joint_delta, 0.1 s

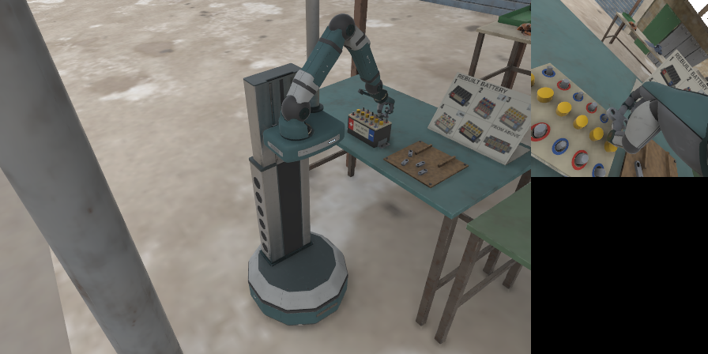R joints -92 35 117 -9 1, 26 538 968, -1 0 -100, -2 100 0, 6, tips 18 32 106, 18 61 108, 6 45 65. Torso joints 730. Base. Camera 1183 -740 1919, -71 36 -61, 51 85 -9

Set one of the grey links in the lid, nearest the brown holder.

R500503501497500497t500501499i501495498m500500500 B500500500
